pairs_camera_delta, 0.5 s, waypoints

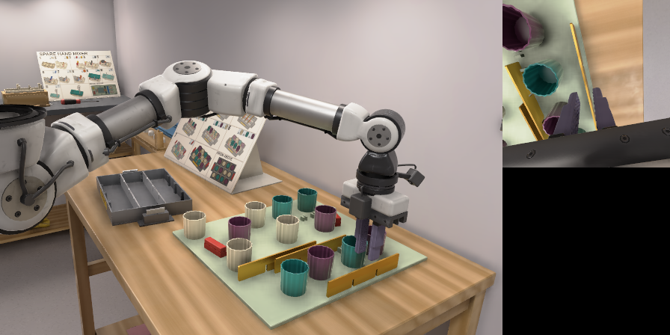R 213 150 788, -3 94 33, 57 28 -77, 20. Base. Camera 467, 3 -95 -32

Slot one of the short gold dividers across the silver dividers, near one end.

position x=-1 y=+40 z=+14 rotation rx=-0.1 ry=+0.5 rz=+0.3 grip=-20
